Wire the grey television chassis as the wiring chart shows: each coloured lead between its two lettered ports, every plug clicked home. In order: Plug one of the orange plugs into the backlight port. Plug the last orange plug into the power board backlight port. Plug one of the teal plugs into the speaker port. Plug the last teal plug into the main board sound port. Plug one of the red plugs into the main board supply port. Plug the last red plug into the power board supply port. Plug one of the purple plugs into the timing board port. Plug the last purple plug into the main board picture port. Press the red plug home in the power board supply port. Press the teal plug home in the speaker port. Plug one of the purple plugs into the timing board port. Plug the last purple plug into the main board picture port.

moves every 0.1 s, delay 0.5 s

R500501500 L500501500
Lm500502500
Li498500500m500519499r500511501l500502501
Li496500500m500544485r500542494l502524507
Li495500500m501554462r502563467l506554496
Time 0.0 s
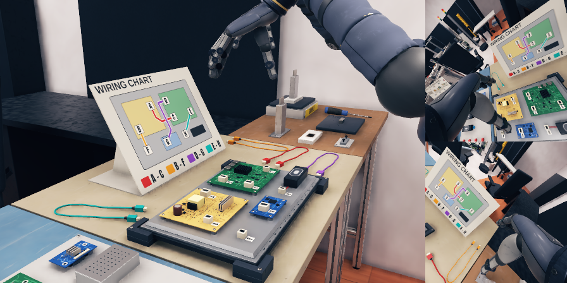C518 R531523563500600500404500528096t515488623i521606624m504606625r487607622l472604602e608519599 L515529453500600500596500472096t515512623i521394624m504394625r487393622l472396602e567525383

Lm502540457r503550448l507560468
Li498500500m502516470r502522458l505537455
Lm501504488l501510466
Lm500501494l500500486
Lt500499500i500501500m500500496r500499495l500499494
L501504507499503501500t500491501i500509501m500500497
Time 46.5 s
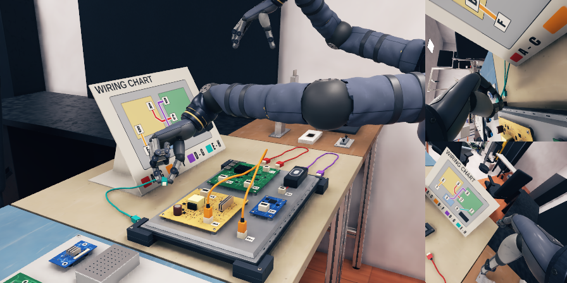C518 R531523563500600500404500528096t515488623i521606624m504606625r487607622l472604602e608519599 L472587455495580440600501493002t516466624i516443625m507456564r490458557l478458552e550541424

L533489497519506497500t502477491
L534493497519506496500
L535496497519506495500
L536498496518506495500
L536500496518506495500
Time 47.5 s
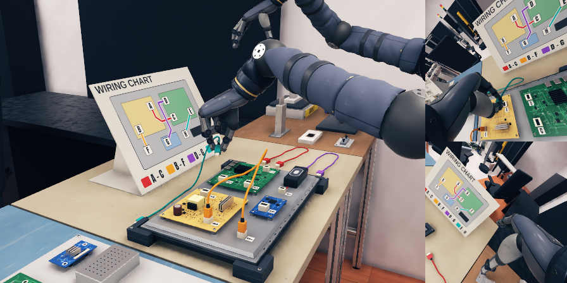C518 R531523563500600500404500528096t515488623i521606624m504606625r487607622l472604602e608518599 L503569455498600505596503473001t516465624i516443625m507455563r490457556l478458551e568538380

L534508498518507493500
L530515497518506493500
L525522497518506492500
L516530498518506492500t502476490
L508535498516505492500
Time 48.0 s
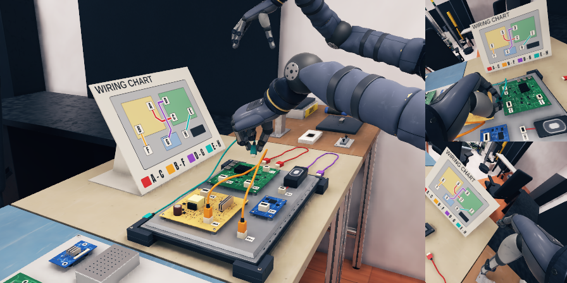C518 R531523563500600500404500528096t515488623i521606624m504606625r487607622l472604602e608518599 L523570454511593536593504464001t516465624i516443625m507455563r490457556l478458551e585540364

L503532498511503495500
L502525499505502498500t501479492i504521491
L502514500t501481493i504519492
Lt500489497i502512496m500500499
L500501500
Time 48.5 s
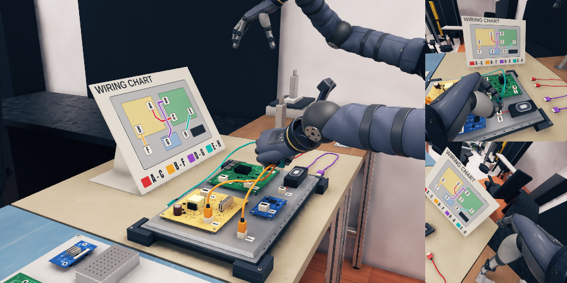C518 R531523563500600500404500528096t515488623i521606624m504606625r487607622l472604602e608518599 L537580454527574562589505455001t516465624i516443625m507455563r490457556l478458551e600538356

Lt503489497
Lt504488497
hold
hold
hold
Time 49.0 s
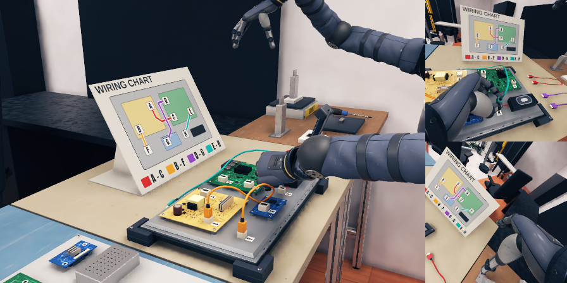C518 R531523563500600500404500528096t515488623i521606624m504606625r487607622l472604602e608518599 L538588454531568566588505453001t513465624i519443626m507455562r490457556l478458551e599540357

hold
L500504501504501497500
L499506502508501495500
L499505502
L500504500502500499500t501487496
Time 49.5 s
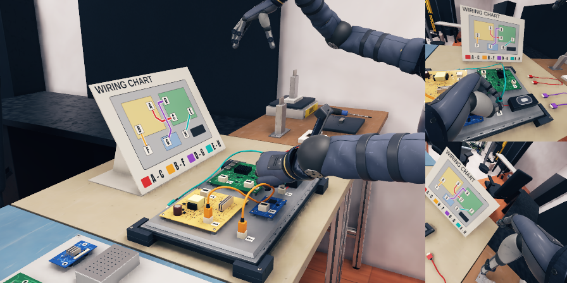C518 R531523563500600500404500528096t515488623i521606624m504606625r487607622l472604602e608518599 L537588454531569566588505453002t515466625i516443626m507455562r490457556l478458551e599540357

L501504500
L501504500
L500505500
L500506500t500485495i502515495m500500501
L500506500t500483494i503517494
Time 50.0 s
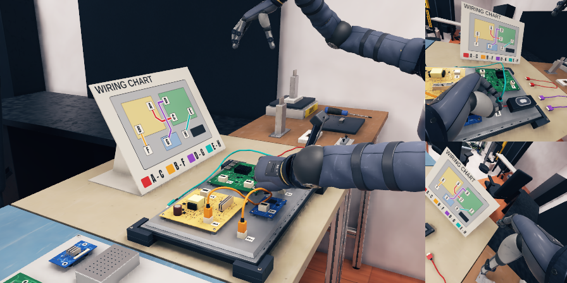C518 R531523563500600500404500528096t515488623i521606624m504606625r487607622l472604602e608518599 L537589455535562570588504452002t516466625i516443626m507455562r490457556l478458551e598542357

L501507500t500481493i504520492
L501507500t500479492i504522490
Lt499477491i501524489
Lt499475490
Li501524489
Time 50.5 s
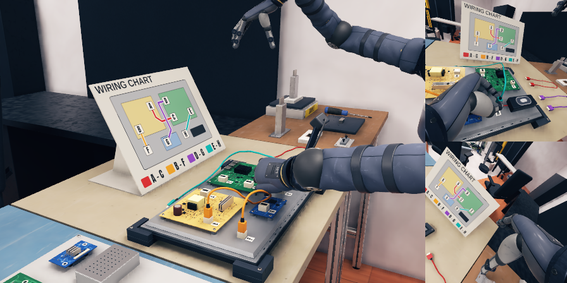C518 R531523563500600500404500528096t515488623i521606624m504606625r487607622l472604602e608518599 L537590455535562571588505452002t516465625i516443626m507455562r490457556l478458551e598542357

hold
hold
hold
hold
L500506499500499500500
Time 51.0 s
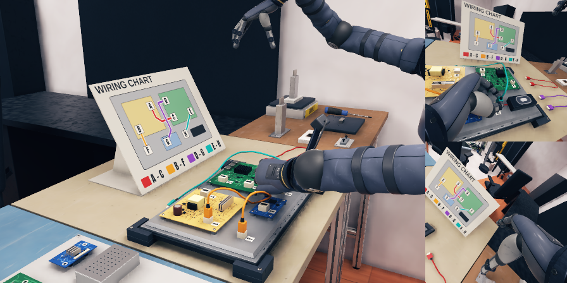C518 R531523563500600500404500528096t515488623i521606624m504606625r487607622l472604602e608518599 L538591455535562571588505452001t516465624i519444626m507455563r490457556l478458551e598543357

L500507499500498500500
L501508499500498500500
L501509499
L501510499499499500500
L501511500
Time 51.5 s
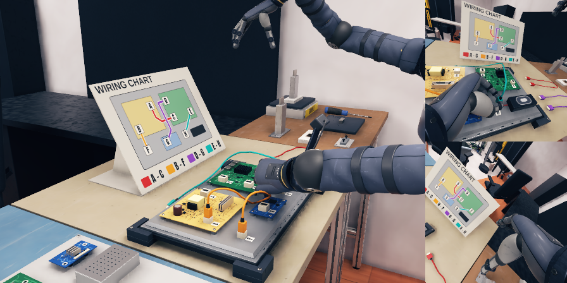C518 R531523563500600500404500528096t515488623i521606624m504606625r487607622l472604602e608518599 L537591455535562571588505453001t516465624i516443626m507455563r490457556l478458551e598543357

L501512500
L501513500t497476490i504525488
Lt500476490
hold
L501508500
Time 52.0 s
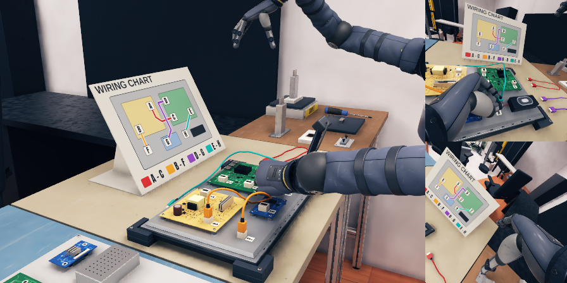C518 R531523563500600500404500528096t515488623i521606624m504606625r487607622l472604602e608518599 L537591455532561572589506455001t517465624i516443626m507455563r490457556l478458551e598542357

L501503500
L501499501
L501498501
L501500500t500480492i503522490
L501502500t500487495i502515494m500500499
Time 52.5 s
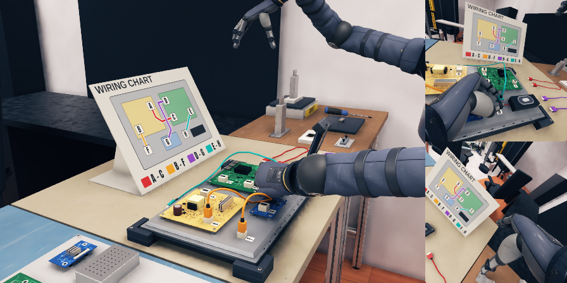C518 R532523563500600500404500528096t515488623i521606624m504606625r487607622l472604602e608518599 L537592454532562572589506455000t520464624i517443626m507455563r490457556l478458551e598543357

Lt500489497i501513496
hold
L500503500
Lt501486495i503515494
Lt501488496i502512495
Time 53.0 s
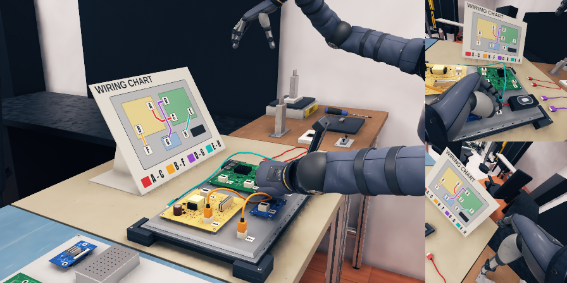C518 R531523563500600500404500528096t515488623i521606624m504606625r487607622l472604602e608518599 L537592455532562572589505455001t517465624i516443626m507455563r490457556l478458551e599542357

Lt500496499i500504499
Lt500501500i500499500
Lt500502500i500498500
Lt500503500i500497500
Lt499504500i499496500
Lt499508500i499491500m500501505r500502503l501502503
Lt498505500i499493499m500503506r501503504l500501503
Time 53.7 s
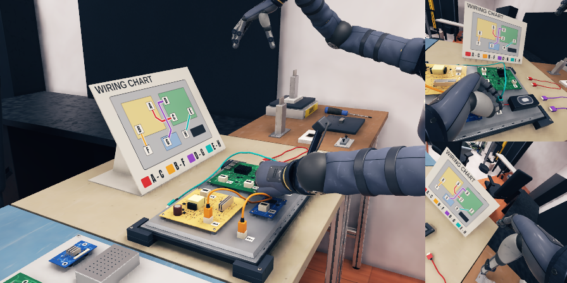C518 R531523563500600500404500528096t515488623i521606624m504606625r487607622l472604602e608518599 L537592455532562572589505455002t518465624i516442626m507455562r490457556l478458551e598542357

Li500496499m499500506r500502506l500501504
Lm499500503l500501502
Li500501500m500500502r500500502l501502504
Lm500500502r500500502
Lm500500502r500500502
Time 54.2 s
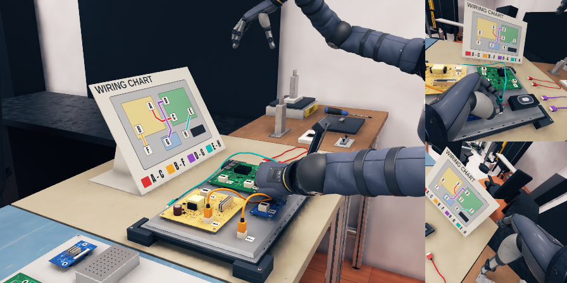C518 R531523563500600500404500528096t515488623i521606624m504606625r487607622l472604602e608518599 L537592455532562571589505455011t517471625i515436626m507455563r490458557l478458552e598542357

Lm500500502r500500502l500500502
L500500500m500500502r500500502
Lm500500502
L500499498m500500502
L497489493m500500502
L493476488
L489467490496503503500
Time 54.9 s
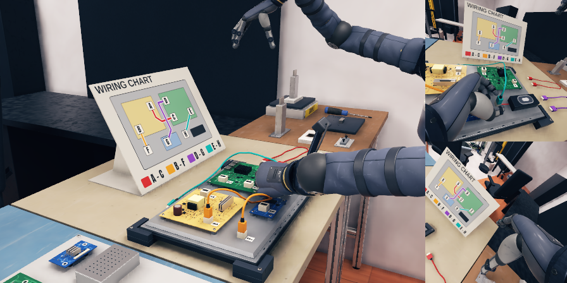C518 R531523563500600500404500528096t515488623i521606624m504606625r487607622l472604602e608518599 L537592455532562572589505455014t515474625i515433625m506457571r490460564l479461558e598542357

L486465495491505505500
L480469503487507506500
L475476510485508507500t499495500i500504500e469505515
L470485515485508508500t500494499i501506499e462502521
L468491516485508509500t500497500i500503500e460502526
